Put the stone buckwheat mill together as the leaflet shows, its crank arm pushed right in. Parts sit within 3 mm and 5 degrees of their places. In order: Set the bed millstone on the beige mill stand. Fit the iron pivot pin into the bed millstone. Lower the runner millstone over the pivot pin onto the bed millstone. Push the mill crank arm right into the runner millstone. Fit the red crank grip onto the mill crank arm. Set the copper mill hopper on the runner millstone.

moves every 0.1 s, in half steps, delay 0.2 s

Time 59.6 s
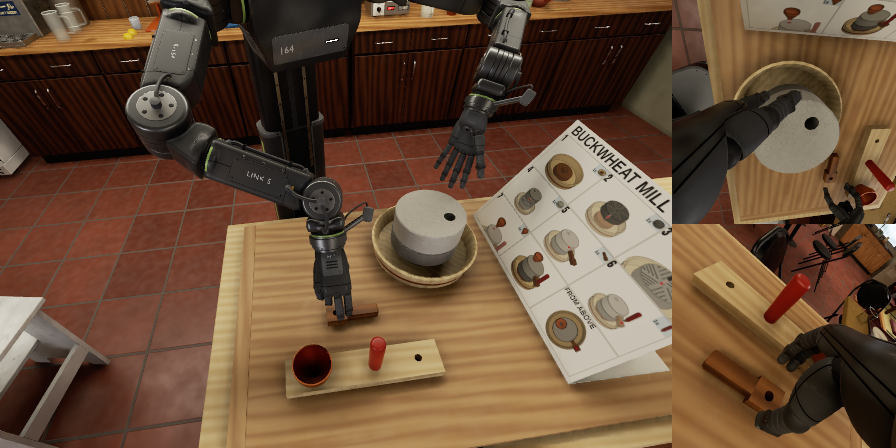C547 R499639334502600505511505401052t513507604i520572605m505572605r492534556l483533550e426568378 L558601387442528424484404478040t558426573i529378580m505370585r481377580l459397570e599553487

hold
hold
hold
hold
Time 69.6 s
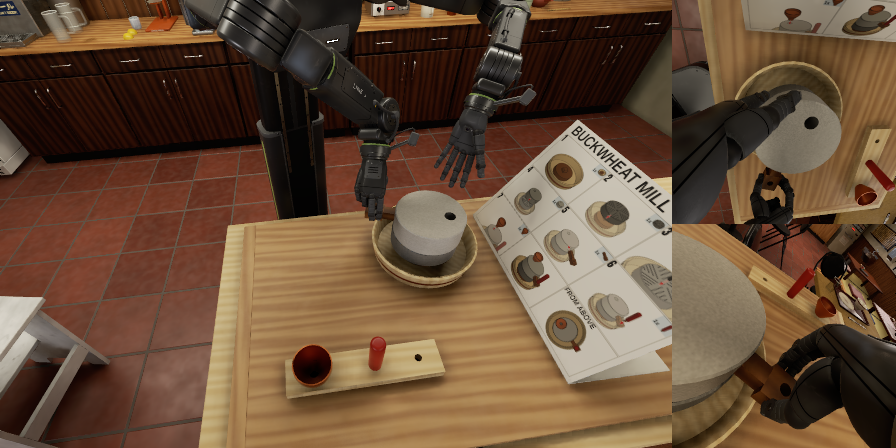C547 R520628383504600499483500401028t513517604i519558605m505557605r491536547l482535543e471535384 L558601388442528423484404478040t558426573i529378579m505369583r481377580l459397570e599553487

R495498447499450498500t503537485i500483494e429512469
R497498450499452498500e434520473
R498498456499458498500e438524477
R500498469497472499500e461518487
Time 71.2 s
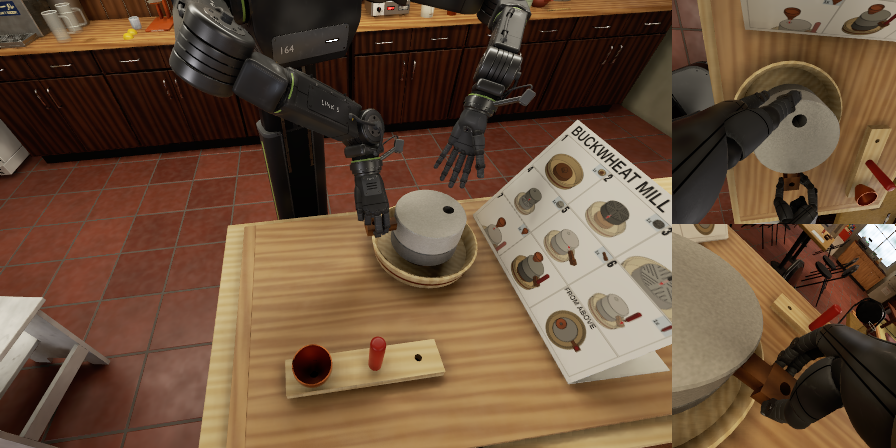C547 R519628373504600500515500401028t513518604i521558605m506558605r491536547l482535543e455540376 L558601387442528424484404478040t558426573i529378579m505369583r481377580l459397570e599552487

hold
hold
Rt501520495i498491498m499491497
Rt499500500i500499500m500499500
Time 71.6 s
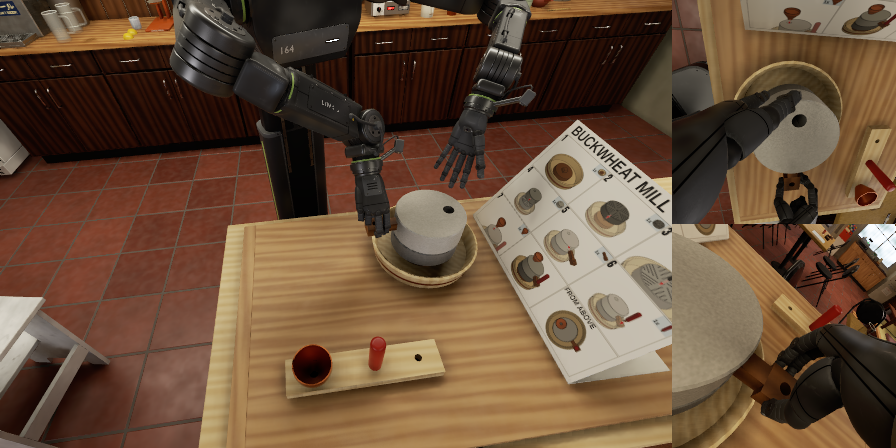C547 R519628373504600500516500401028t512518604i521558605m506558605r491536547l482535543e455540376 L558601387442528424484404478040t558426573i529378579m505369583r481377580l459397570e599552487

Rt500499500i500501500m500501500
Rt500499500i501502500m500502500
Rt500499500i500502500m500502500
Rt500498500i500503500m500503500
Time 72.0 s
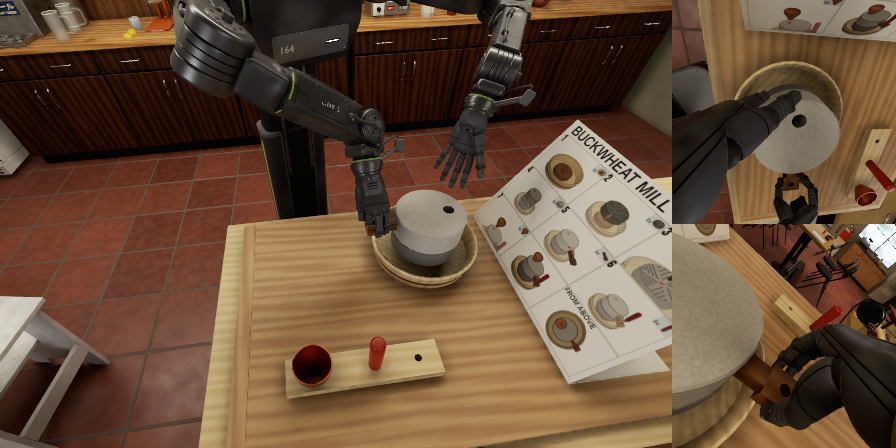C547 R519628373504600500516500401032t512515605i521560606m505559605r491536547l482535543e455540376 L558601388442528423484404478040t558426573i529378579m505369583r481377580l459397570e599552487

Rt501494500i500507500m500507500r500500501l500498502
Rt501495500i499506500r500498505l500499502
Rt501498500r500499504l500498505
Rl500500503
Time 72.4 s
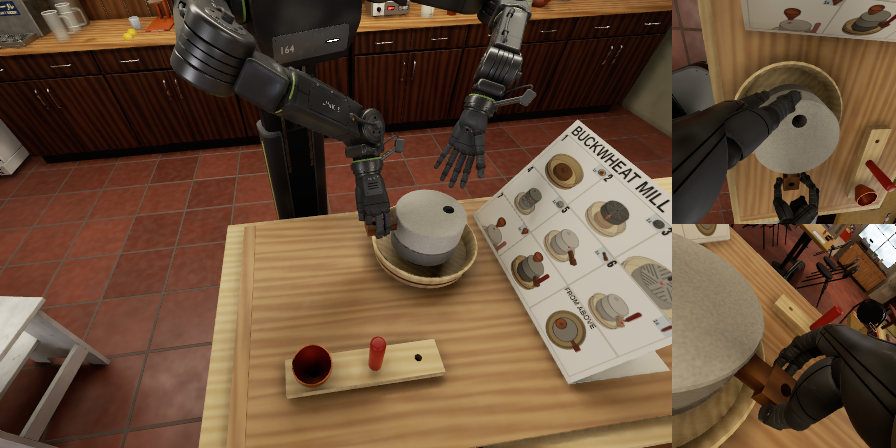C547 R520628373504600500516500401041t512511605i521565606m505565606r491536548l482534544e455540376 L558601388442528423484404478040t558426573i529378579m505369583r481377580l459397570e599552487

R497492502t500501500r500500502l500500502
R497478502l501500501
R497462502t500501500r500500502l501500501
R498450501r500500502l500500501
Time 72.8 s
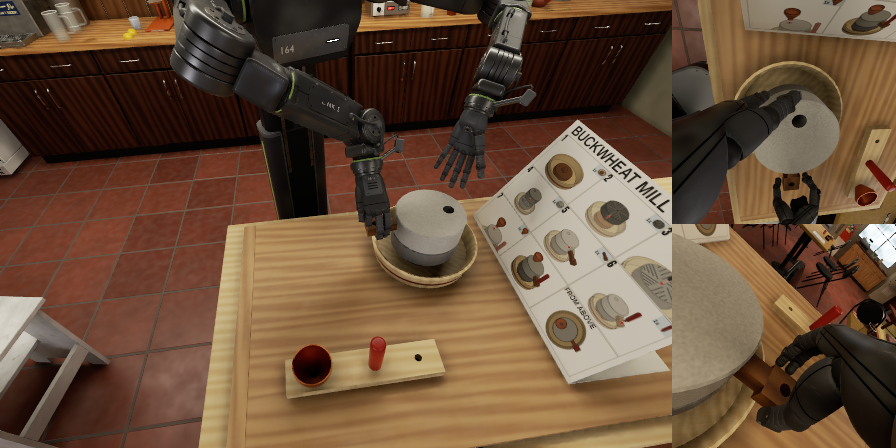C547 R519628373504600500516500401044t513511605i520567606m505567606r491534552l481534547e455540376 L558601388442528424484404478040t558426573i529378579m505369583r481377580l459397570e599552487

R496450486500498500500t500503500i500498500m500498500r500499502l500499502
R493458459500496500500t500508499i499496499m500496499r500499501l500499501e476466496
R491474421500492500500t500503500i500498500m500498500r500500501l501500501
R487486381501488502500t500499500i500501500
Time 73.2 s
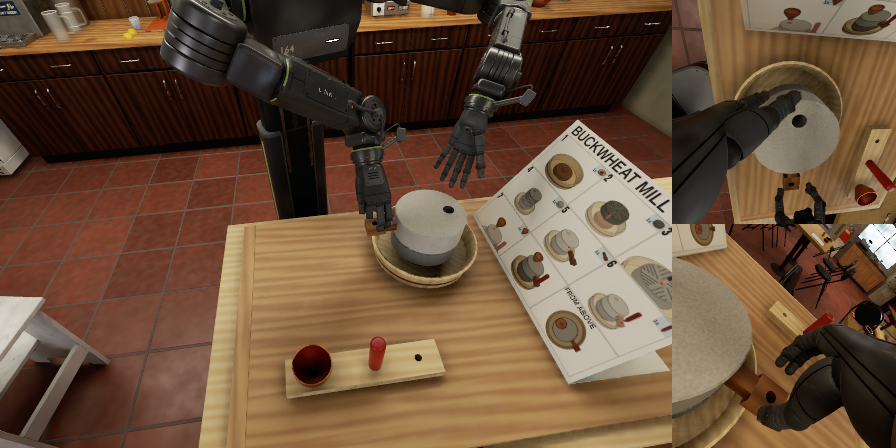C547 R519621372504600500516500401041t513512605i520566606m505567605r492534555l482533549e453536376 L558601388442528424484404478040t558426573i529378579m505369583r481377580l459397570e599552487

R482494351499484503500i500501500m500501500e448518488
R478498332499482503500e456524490
R478502325498482501500
R477504323497482502500
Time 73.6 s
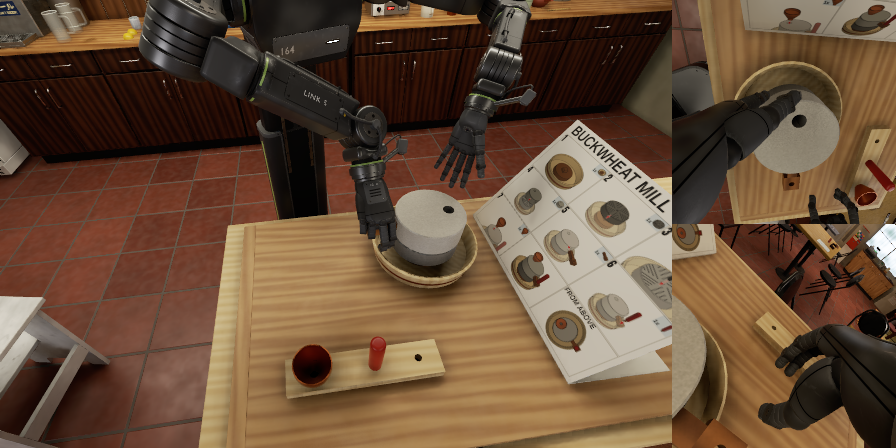C547 R518618354503600501523501403039t513514605i520565605m505565605r492534555l482533550e447534375 L559601388442528423484404478040t558426573i529378579m505369583r481377580l459397570e599553487

R478504325497482502500
R479502327497482502500
R481506349497484502500
R484516385496488500500
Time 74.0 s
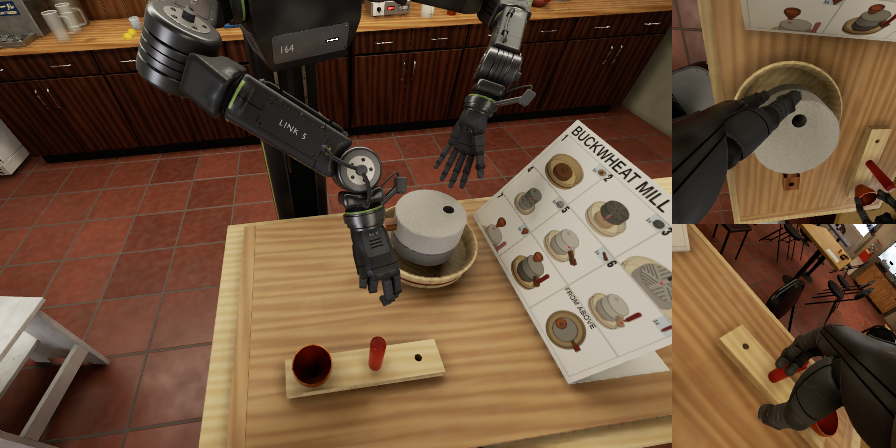C547 R516619327501600502532502405040t513513605i520565605m505566605r492534555l482533550e444539374 L558601387442528423484404477040t558426573i529378579m505369583r481377580l459397570e599552487

R489520426
R493516462
hold
R496504498
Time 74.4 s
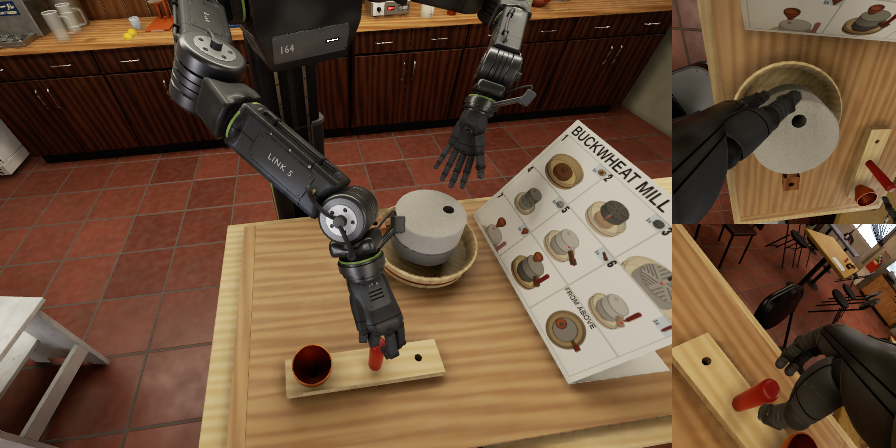C547 R514621309500600501538501408040t513513605i520565605m505566605r492534555l482533550e451548376 L558601387442528424484404477040t558426573i529378579m505369583r481377580l459397570e599552487

hold
hold
hold
hold
hold
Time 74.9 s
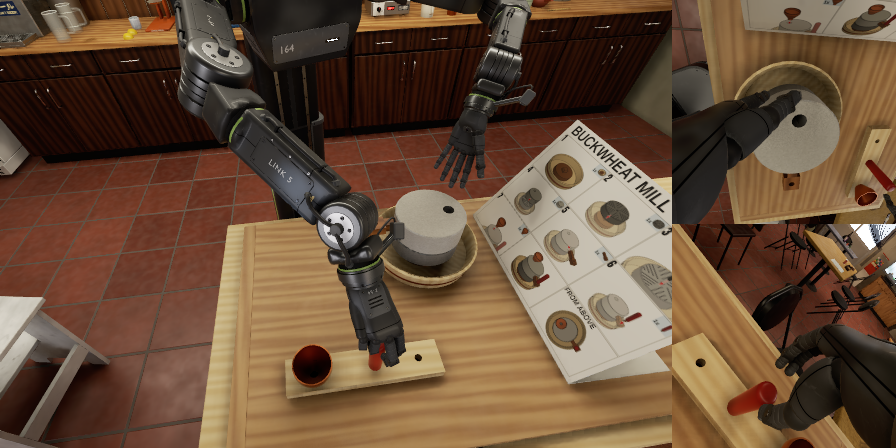C547 R514622307500600500538500408040t513513605i520565605m505566605r492534555l482533550e453551377 L558601387442528424484404478040t558426573i529378579m505369583r481377580l459397570e599552487

R496498505
hold
hold
R496498505
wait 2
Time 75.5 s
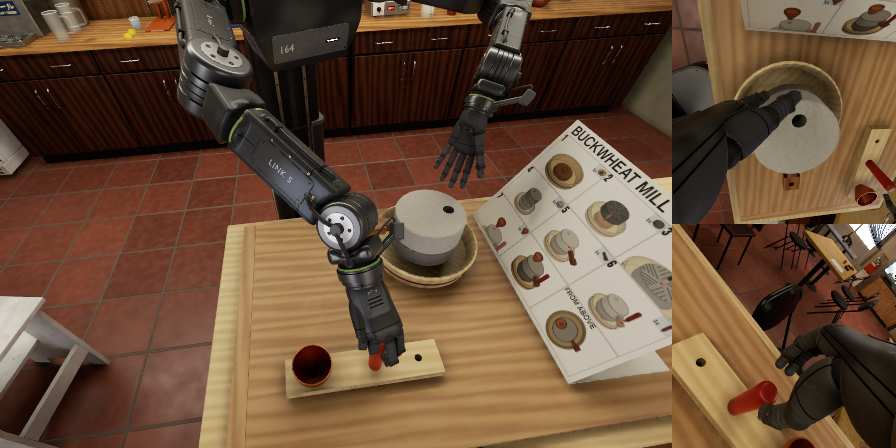C547 R514622307500600500538500408040t513513605i520565605m505566605r492534555l482533550e452551376 L558601387442528424484404478040t558426573i529378579m505369583r481377580l459397570e599552487

hold
R498512504
R498526504
R498540504
R496546505
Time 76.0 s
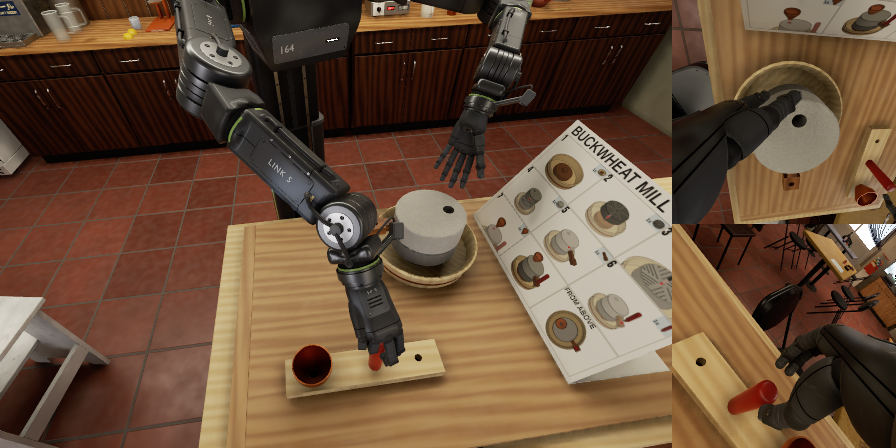C547 R514623308500600500538500408040t513513605i520565605m505566605r492534555l482533550e452551376 L558601387442528424484404478040t558426573i529378579m505369583r481377580l459397570e599552487

R496544505500500500500
R497538507t500503500i500498500m500497500
R496524505t500505500i500495500m500495500
Rt500505500
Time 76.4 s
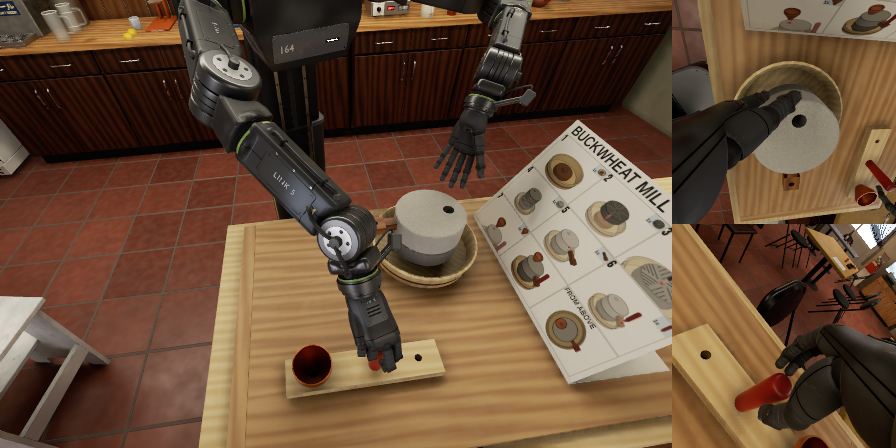C547 R514629308500600500538500408040t513513605i520565605m505566605r492534555l482533550e455556378 L558601387442528424484404478040t558426573i529378579m505369583r481377580l459397570e599552487

Rt500505500i500496500m500495500
Rt500504500i500496500m500495500
Rt500504500i500496500m500495500
Rt500504500i500496500m500495500
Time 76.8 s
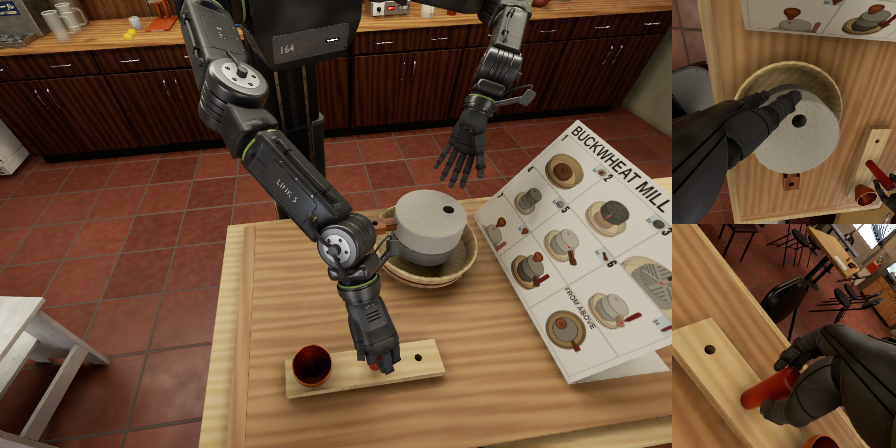C547 R514633308500600500538500408030t513518605i520560605m505560605r492534555l482533550e457559380 L558601387442528424484404478040t558426573i529378579m505369583r481377580l459397570e599552487

Rt500505500i500496500m500495500
Rt499500500i500496500m500501500
Ri500495500
Rt500507498i500498499m500496498
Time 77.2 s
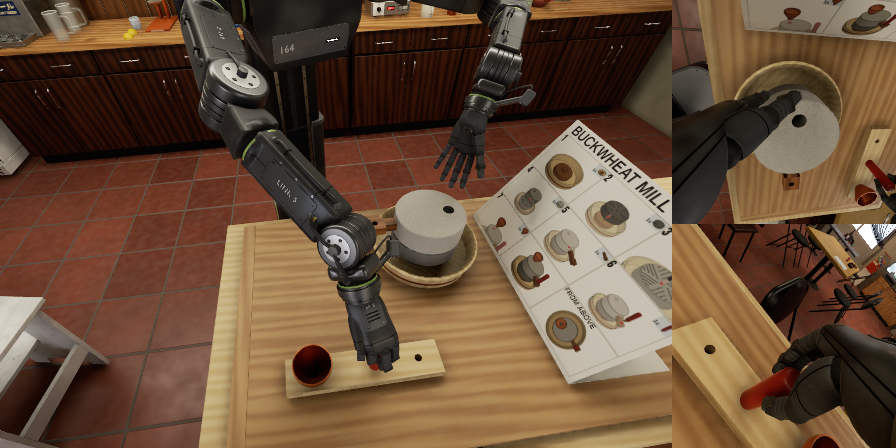C547 R514633308500600500538500408022t513521605i520556605m505556606r492534555l482533550e457559380 L558601387442528424484404478040t558426573i529378579m505369583r481377580l459397570e599552487

Rt502517495i499496498m500492497r500500498l500500498
Rt502516496m500493498
R498488504t502516496i499494499m499492498r500500498
R498478504t501516495i499493498m499491497r500500498l501500498
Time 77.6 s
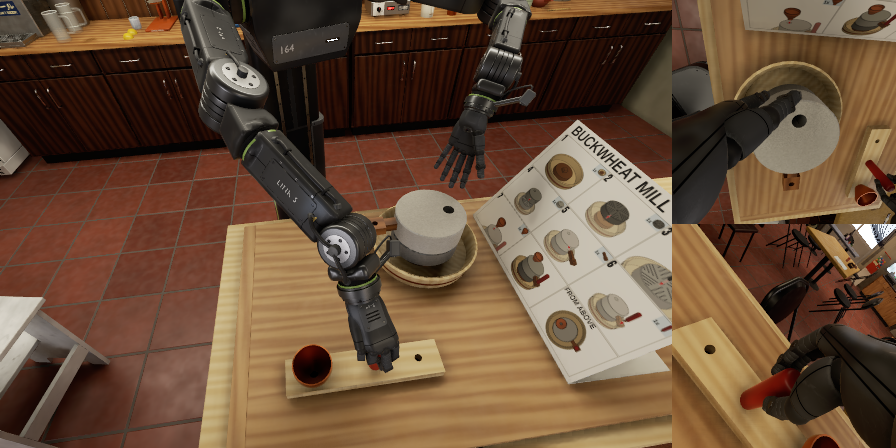C547 R514633308500600500538500408020t513522604i520554605m505555605r492534555l482533549e457559380 L558601387442528424484404478040t558426573i529378579m505369583r481377580l459397570e599552487

R498466504i499492498r500500498e491472489
R497456507500498500500t501516495m500490496r500500498l500500498e484462486
R498450523500494500500t501517495r500500498l500500498
R500448545500486500500i499492497r500500498
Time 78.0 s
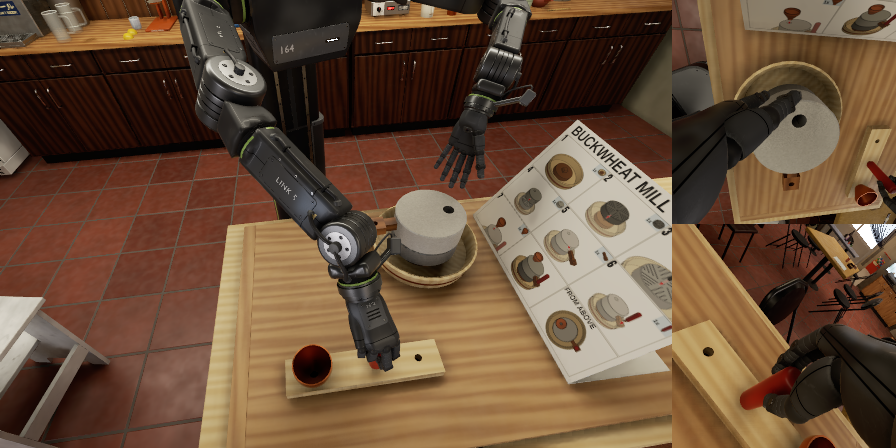C547 R514631308500600500538500408019t513524604i520554605m505555605r492534552l483533547e456557379 L558601387442528424484404478040t558426573i529378579m505369583r481377580l459397570e599552487

R502448582502474499500m500490496r500500498l500501498
R504446616501462497500t501520493i499491497m500489496r500500498
R504446639501454497500t502522492i498490497m500488495r500501498e417422484 Le500500496
R506444652501450497500l500501499e422428492
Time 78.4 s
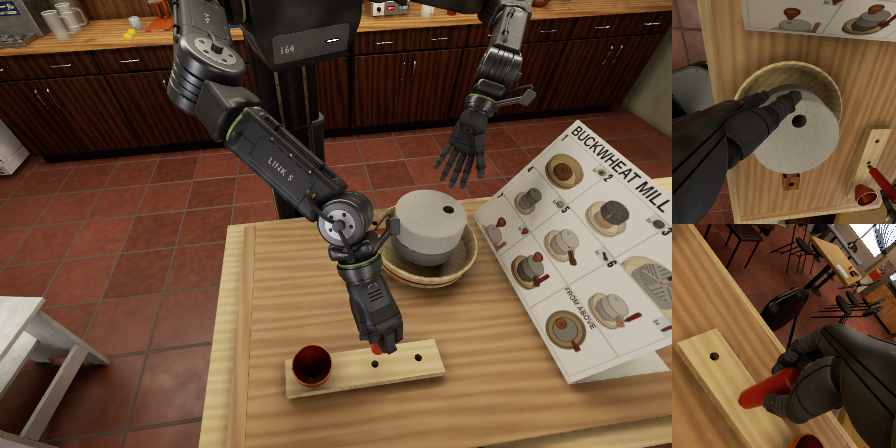C547 R515623313500600500544500410019t513523604i520554605m505555605r492534550l482534545e449547375 L558601387442528424484404478040t558426573i529378579m505369583r481377580l459397570e599552487

R508444656502448499500e435436498
R509444657502446499500r500501499e446450501
R509446657502446499500e455450504
R508446656502446499500
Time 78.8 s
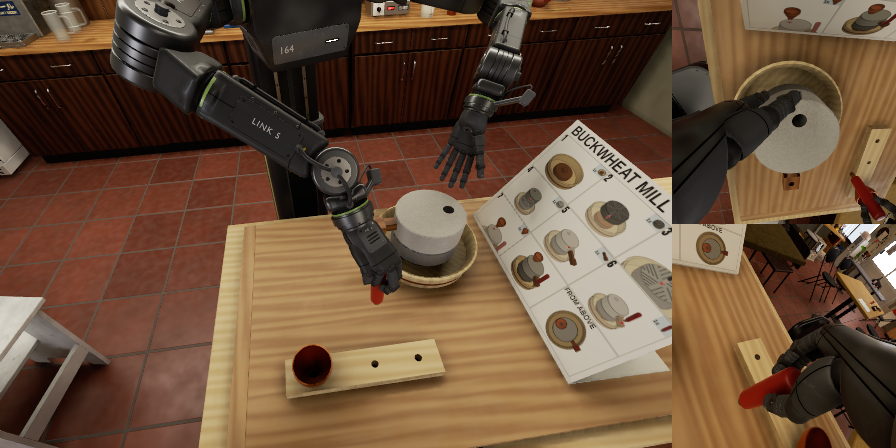C547 R515615334501600499565499424018t513524604i520554605m506555605r492535548l482535543e436536373 L558601388442528424484404478040t558426573i529378579m505369583r481377580l459397570e599552487

R507448651502448499500
R506452642502452499500
R506472614502460499500
R505490584502472499500
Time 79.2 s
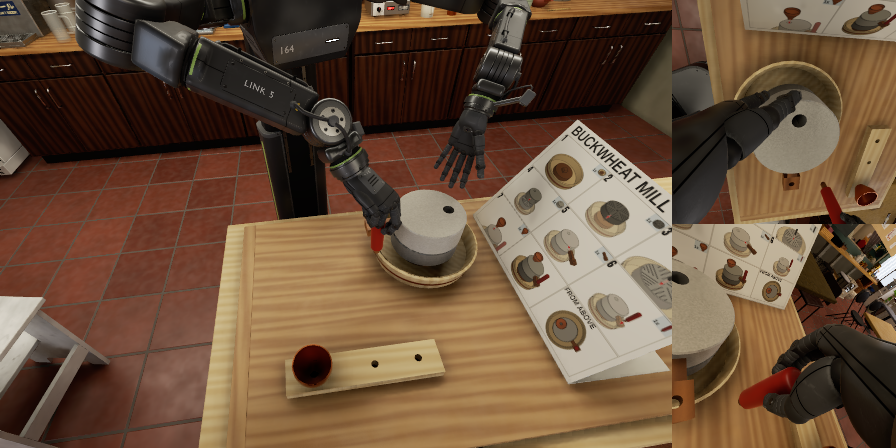C547 R517607358502600499583498445018t513524604i520554605m506555605r492535547l482535543e429528373 L558601387442528424484404478040t558426573i529378579m505369583r481377580l459397570e599552487

R503502550502482499500
hold
hold
hold
